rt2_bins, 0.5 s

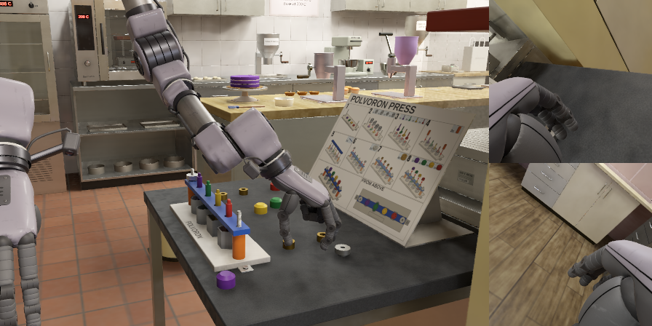R 620 57 124, 0 0 -100, 100 0 0, 96, tips 15 -12 123, 26 105 124, 5 106 125, -16 106 122, -40 102 103. L 447 511 44, 0 0 -100, -51 -86 0, 49, tips 16 -15 124, 23 -79 125, 5 -79 126, -11 -40 66, -27 -37 59. Base. Camera 1143 115 397, -90 35 -25, 37 93 0

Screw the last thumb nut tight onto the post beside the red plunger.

0 128 128 128 128 128 128 0 128 128 128 128 128 128 128 128 128 128 128 128 128 128 128 128 128 128 128 128 128 123 128 128 128 128 128 128 128 128 128 128 128 128 128 128 128 127 189 128
